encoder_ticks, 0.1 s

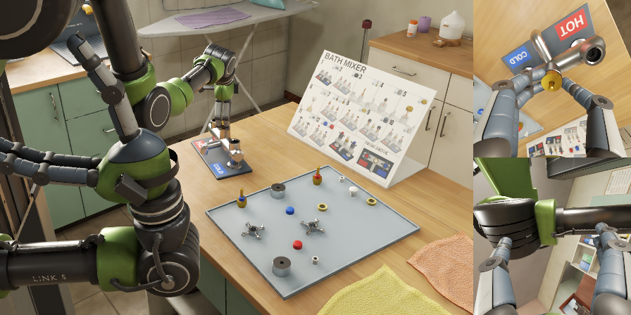R joints 2 -44 135 0 95 0, 76 -218 1464, -72 3 69, -69 2 -72, 126, tips 0 -75 146, 12 74 147, -12 74 147. L joints 56 6 89 -13 -57 -159, 330 637 979, -1 -1 -100, 28 96 -1, 22, tips 0 21 144, 12 -19 146, -12 -18 146. Torso joints 843. Base. Camera 220 -660 1666, 10 84 -53, 99 -11 0
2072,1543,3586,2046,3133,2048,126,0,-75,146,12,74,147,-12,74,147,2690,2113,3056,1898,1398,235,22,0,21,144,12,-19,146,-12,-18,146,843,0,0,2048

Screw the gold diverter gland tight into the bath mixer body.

2075,1542,3585,2047,3133,2051,126,0,-75,146,12,74,147,-12,74,147,2703,2103,3068,1966,1423,130,7,0,1,136,12,-5,141,-12,-4,141,843,0,0,2048
